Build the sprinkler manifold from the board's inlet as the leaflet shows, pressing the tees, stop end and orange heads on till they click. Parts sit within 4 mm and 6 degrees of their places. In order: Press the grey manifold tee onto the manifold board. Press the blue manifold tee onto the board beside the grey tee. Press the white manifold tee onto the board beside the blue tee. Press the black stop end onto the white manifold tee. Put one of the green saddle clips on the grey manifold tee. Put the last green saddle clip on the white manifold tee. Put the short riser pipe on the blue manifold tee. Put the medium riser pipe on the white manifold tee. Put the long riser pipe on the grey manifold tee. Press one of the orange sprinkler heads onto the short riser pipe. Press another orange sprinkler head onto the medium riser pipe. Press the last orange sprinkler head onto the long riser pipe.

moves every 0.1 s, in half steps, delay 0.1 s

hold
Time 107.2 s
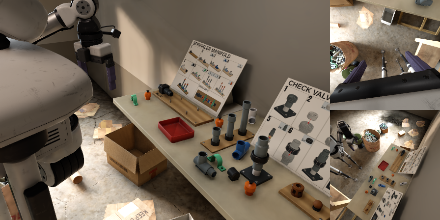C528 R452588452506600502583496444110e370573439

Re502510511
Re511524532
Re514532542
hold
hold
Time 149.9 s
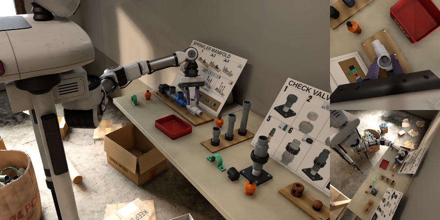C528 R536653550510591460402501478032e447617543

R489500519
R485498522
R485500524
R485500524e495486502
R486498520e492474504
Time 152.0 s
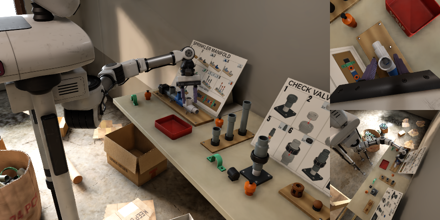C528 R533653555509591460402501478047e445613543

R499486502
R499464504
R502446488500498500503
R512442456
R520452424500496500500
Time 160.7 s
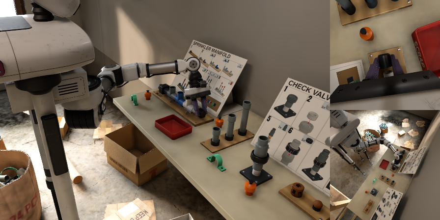C528 R545658536522592466415501447032e443615543

R486516520
R489506519
R489500519
R486500520
R485500524
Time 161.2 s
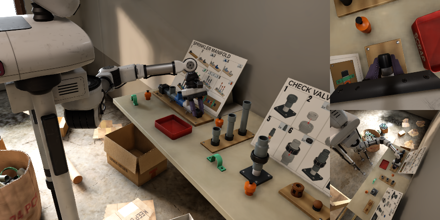C528 R542660541522591466416501446032e441617543

R485500524
R486500520
R485502522
hold
hold
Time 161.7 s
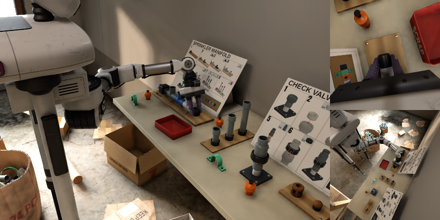C528 R541660543523591465415501447032e440617543

R494500511
R499500502
R501500498
R501500496
R501500496
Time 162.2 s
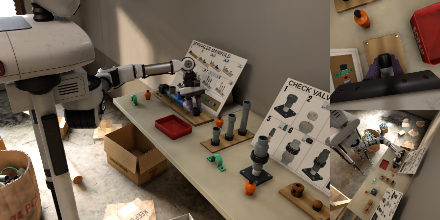C528 R541660543523591465415501447032e440617543

hold
hold
R501502496500500500515
hold
hold
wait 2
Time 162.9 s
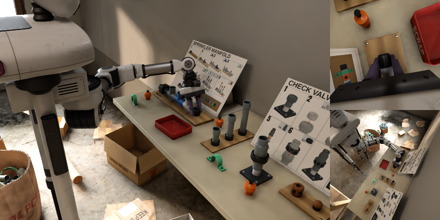C528 R541660543522591466415501447047e440617543

R501500498
R497486503
R495466509500498500500
R488444515500496500500
R478426519498494499500
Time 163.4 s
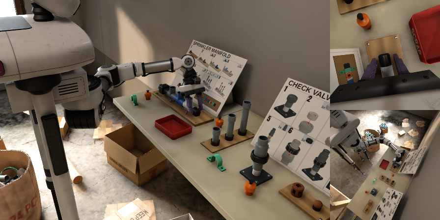C528 R540654544523591466416501446047e439614543

R477436517498494499500e485482501
R488466508e496508500
hold
R495492502500496500519
R474462514499488497500e474502501
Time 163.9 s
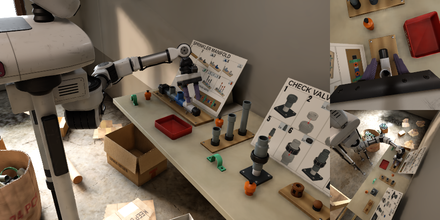C528 R536645547524591466418501443047e437612543

R452434525498480495500
R437430530496472494500
R429436529495466496500
R427446530496464494500
R427454530496466494500
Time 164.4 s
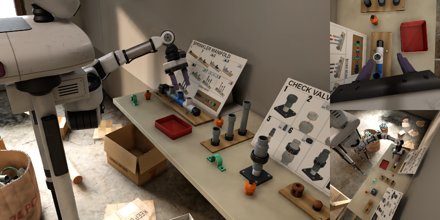C528 R520628554537588472436502423066e419609542

R425464529496466494500
R426476532496464494500
R426486532496464494500
R426494532496464492500
R426504532496464492500
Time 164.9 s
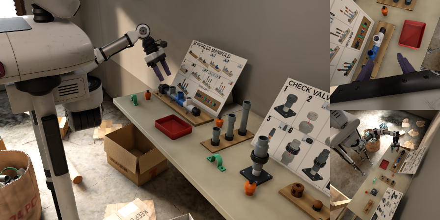C528 R500622562550585483465503406066e397611534

R426512532498464493500
R429522531498464493500
R426530532498464493500
R426540532498466493500
R428546533498466493500
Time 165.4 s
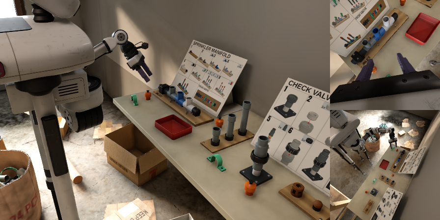C528 R480629571559581500498502400066e379620522

R428554533498464493500
R429562531500464494500
R433566530500466494500
R442566529500470496500
R459560525500476496500e488556463
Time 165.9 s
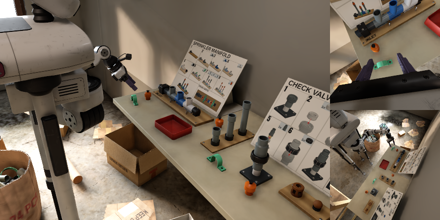C528 R461646580561577520531500405066e367633508

R474550518499482497500e507566477
R491536512e514548492
R500522506500496500500e508522496
R503510503e501506498
hold
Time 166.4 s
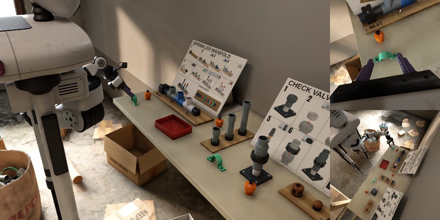C528 R459653582561576524537500407066e369643505

R500500500
hold
hold
R507512505
R516526508
R521532508
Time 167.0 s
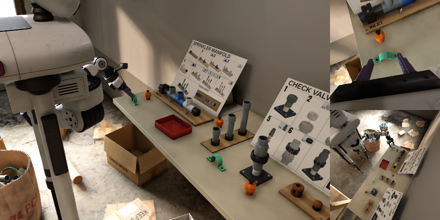C528 R460656583560576524537500407066e370644505

R517528506
R511520506
R507512503
hold
R502500501
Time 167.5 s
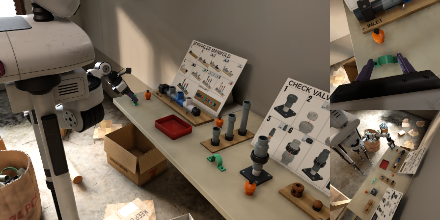C528 R463661584560576524537500407066e371646506

R500500500500500500460
R500500500500500500460
R500500500500500500460
hold
R500500500500500500460
R500500500500500500460
R500500500500500500490
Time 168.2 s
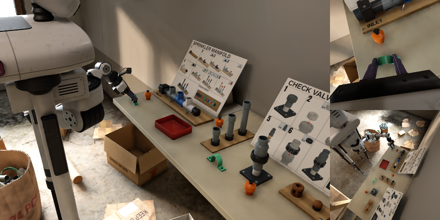C528 R463661584560576524537500407041e371646506

R500500500500500500490
R500500500500500500490
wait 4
R504472501500496500500
R508442501500492500500
R518424503502482501500
R528420504500470500500
R535424504500464500500
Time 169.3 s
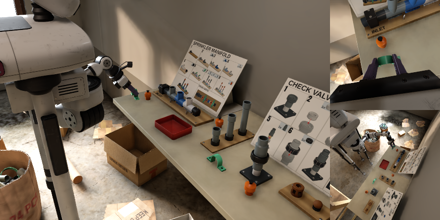C528 R466648585558576530546500411041e371637511

R537432503500464500500
R538442501501464498500
R538446501503462499500
R536452501502462501500
R536456501500464500500
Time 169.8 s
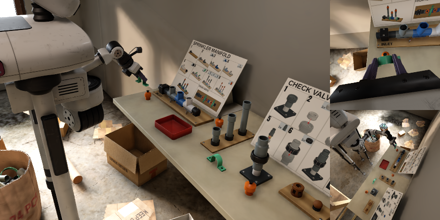C528 R476632585545576548573500432041e377622520

R536462501500464500500
R538468501500462500500
R538474501500462500500
R536478501500462500500
R537484499500462500500
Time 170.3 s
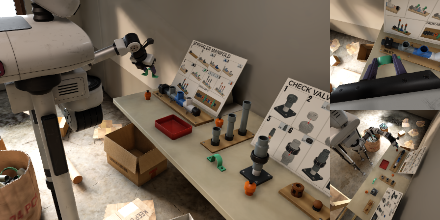C528 R486623585526576559592499460041e390609530

R539490498500464500500
R539498498502464501500
R539502498502462501500
R540510496500462500500e575464522
R540516496500464500500e569456515
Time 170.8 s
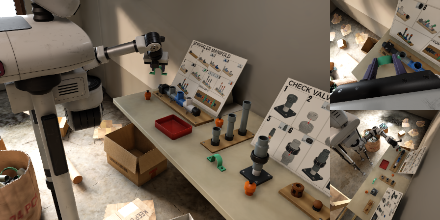C528 R497622585505576565600499494041e409600538

R540524496503464499500e569448509
R540530496501464498500e576456507
R541540494500464500500e581464505
R543546495500464500500e586478505
R543550495500464500500e587482501
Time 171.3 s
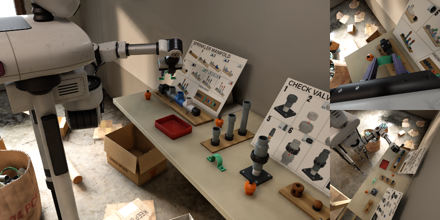C528 R507630584483576563596499528041e430589540

R541554494500466500500e581498501
R534552494500472500500e568516502
R526552495500480500500e553516501
R516538497501488498500e533502497
R507524498501494498500e516498497
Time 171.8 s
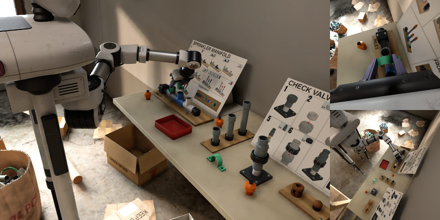C528 R517645583467576556585498552041e446590540

Re505494498
hold
R500500500
hold
hold
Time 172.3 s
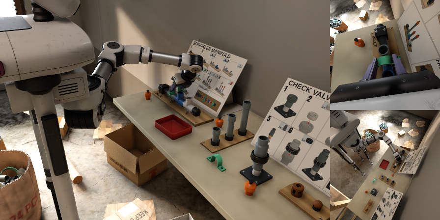C528 R517646583467576556585498553041e447590540

hold
R500516500
R500530500
R500532500
R501524498
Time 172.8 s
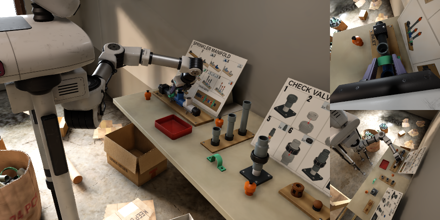C528 R517651583467576556585498553041e447592540

R501526498
R500528500
R500526500
R500520500498500499510
R500512500498500499509
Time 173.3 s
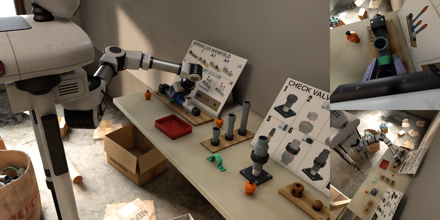C528 R517658582467577555585498553041e448595541

R500504500500500500500
hold
hold
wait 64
R505482491
R512460479500502500522
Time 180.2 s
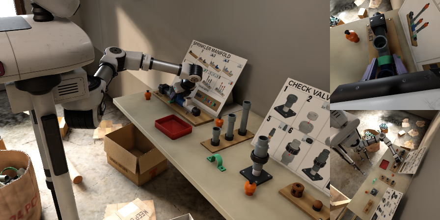C528 R517657582467576555585498553050e448595541

R519438462500506500500
R519432449500510500500
R522436436500516500500
R520444424500522500500
R522454414500528500500
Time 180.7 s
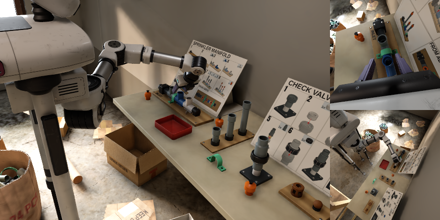C528 R522642569473576559590498544065e448585538

R520462407499532502500
R521470405499536502500
R520478403497538501500
R520482401498536499500
R522486401500536500500
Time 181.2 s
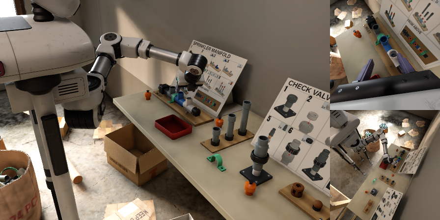C528 R527633544492576564599499514065e447578536

R522492401500538500500e519496494
R522496401497538501500
R520500401497536501500
R520504401500536500500
R522508401500536500500
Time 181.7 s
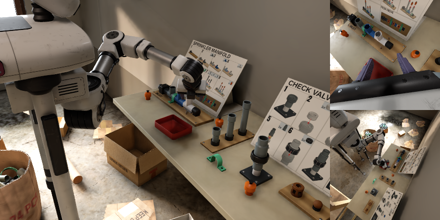C528 R533632514516576563597499476065e454577534

R522512401499536502500
R521518399497538501500
R521522399498538499500
R520526401500536500500
R520530401500536500500
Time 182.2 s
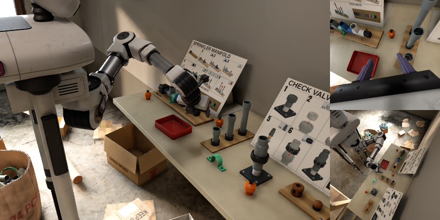C528 R539637488536576554583499445065e468578530

R520534401498538499500
R520536401498538499500
R520540403499536502500
R521542410499534502500
R520542429498528499500
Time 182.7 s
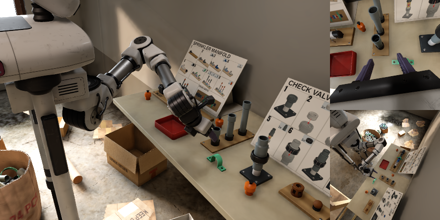C528 R544647462551577539561500420065e486582522

R519540449498520499500
R514532473500512500500
R511520489500506500500
R505510498
R502504501
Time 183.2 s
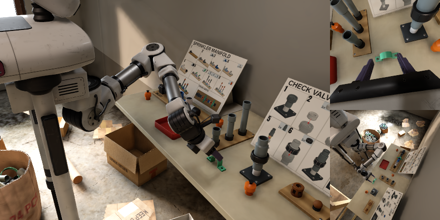C528 R548654455555577533552499415065e492586519

hold
hold
hold
R509514505
R515528510498500499500
R517532511
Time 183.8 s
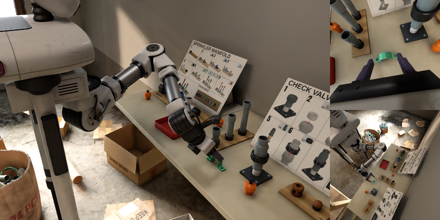C528 R549656455555577533552499415065e492588520

R515528510
R512520507
R507512503
R504506501
hold
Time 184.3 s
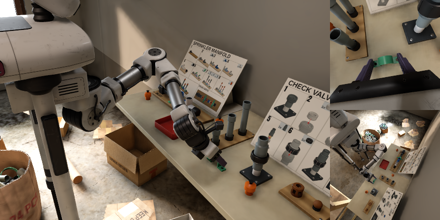C528 R552661457555577532552498415065e492591520

hold
R500500500500502500460
R500500500500502500460
R500500500500500500460
hold
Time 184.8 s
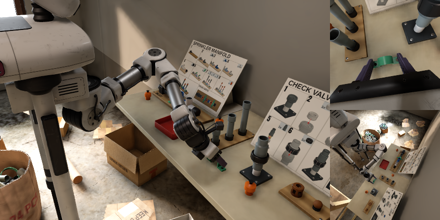C528 R552662457556577532552498414048e492591521

R500500500500500500460
R500500500500500500460
R500500500500500500490
R500500500500500500490
R500500500500500500490
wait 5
R498472506500496500500
R496442516500492500500
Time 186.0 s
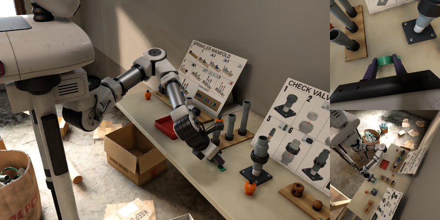C528 R552660458555577533552498415041e492590521

R494424534500484500500
R493422553499476502500
R491424569499468502500
R489430575500464500500
R486436576502462501500
